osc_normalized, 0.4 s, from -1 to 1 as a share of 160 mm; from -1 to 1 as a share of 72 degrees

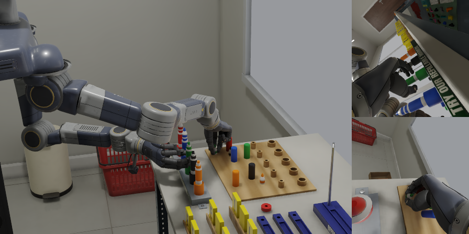R 619 -129 17, 0 0 -100, 81 59 0, 7, tips 15 35 124, 24 57 125, 7 58 125, -10 40 63, -21 39 57. L 473 -225 70, 94 -35 -5, 35 94 -1, 32, tips 15 -23 124, 24 -70 125, 7 -70 125, -10 -40 66, -21 -39 60. Base. Camera -191 -1640 905, 37 83 -41, 91 -42 -4

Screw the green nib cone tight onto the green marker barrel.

[-0.008, -0.005, 0.039, 0.001, 0.001, 0.007, 1.00, 0.006, 0.018, -0.010, -0.002, -0.013, -0.006, -0.005, -0.012, -0.009, 0.001, 0.006, -0.030, -0.003, 0.005, -0.018, 0.000, 0.000, 0.000, 0.000, 0.000, 0.000, 0.47, -0.001, -0.034, 0.000, 0.001, 0.028, 0.001, 0.000, 0.025, 0.000, 0.000, 0.000, 0.000, 0.000, 0.000, 0.000, 0.000, 0.000, 0.000]
